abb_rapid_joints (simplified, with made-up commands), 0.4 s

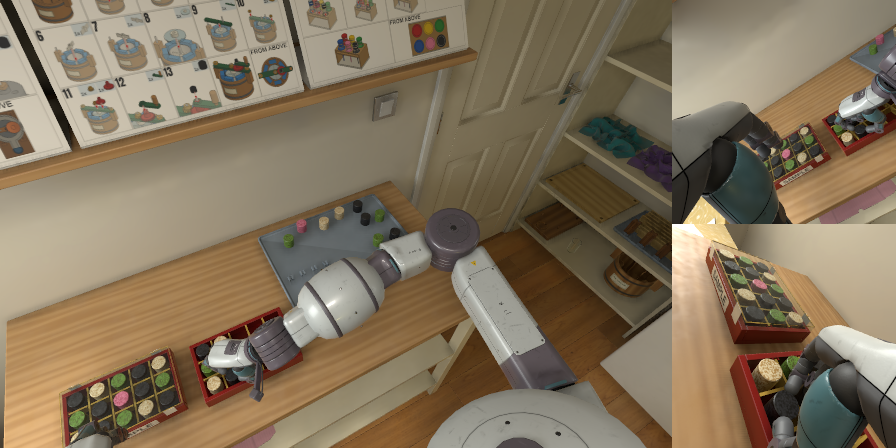R joints 133 12 -102 108 59 -56 65, 635 264 37, 3 4 -100, 71 71 5, 17, tips 25 32 133, 26 83 136, 9 55 81. L joints 98 115 -27 132 108 -76 30, 425 450 331, 0 -1 -100, -100 -1 0, 119, tips 21 14 152, 30 -130 154, 6 -130 154. Torso joints 323. Base. Camera 199 222 1024, 58 -32 -75, -47 -88 1
T_ROB_R: MoveAbsJ [132.7,11.8,-101.7,108.1,58.8,-55.7,64.9], v10, fine, tool0;
T_ROB_R: g_MoveTo 16.7;
T_ROB_R: Set_thumb [24.6,32.2,132.9];
T_ROB_R: Set_index [25.9,83.5,135.9];
T_ROB_R: Set_middle [8.6,55.0,80.8];
T_ROB_L: MoveAbsJ [98.1,114.7,-27.5,132.5,107.9,-76.4,29.8], v10, fine, tool0;
T_ROB_L: g_MoveTo 119.0;
T_ROB_L: Set_thumb [21.5,13.7,151.9];
T_ROB_L: Set_index [29.9,-129.6,153.6];
T_ROB_L: Set_middle [5.8,-130.1,154.5];
Set_torso [323.1];
Set_base [0.0,0.0,0.0];

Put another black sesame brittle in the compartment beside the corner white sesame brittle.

T_ROB_R: MoveAbsJ [133.0,11.9,-101.4,108.2,59.3,-55.9,64.6], v20, fine, tool0;
T_ROB_R: g_MoveTo 25.8;
T_ROB_R: Set_thumb [24.5,23.6,134.0];
T_ROB_R: Set_index [24.9,90.6,134.9];
T_ROB_R: Set_middle [8.6,54.5,84.3];
Set_base [0.1,0.1,0.0];
